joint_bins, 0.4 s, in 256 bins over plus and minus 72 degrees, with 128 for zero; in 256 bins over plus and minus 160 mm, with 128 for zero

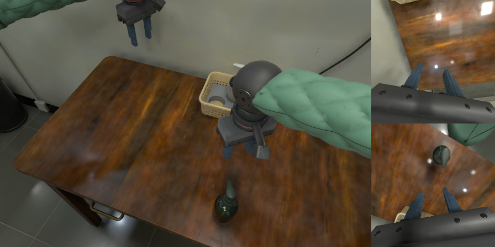R joints 112 27 -112 113 104 -72 25, 665 7 218, 0 0 -100, -82 57 0, 45. L joints 91 60 -84 92 91 -97 -64, 825 462 255, 0 0 -100, -99 11 0, 48. Torso joints 597. Base. Camera 346 -75 722, 49 36 -79, 60 -80 0

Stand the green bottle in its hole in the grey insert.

132 135 125 145 126 131 156 105 128 128 128 128 128 128 128 111 128 128 128 128
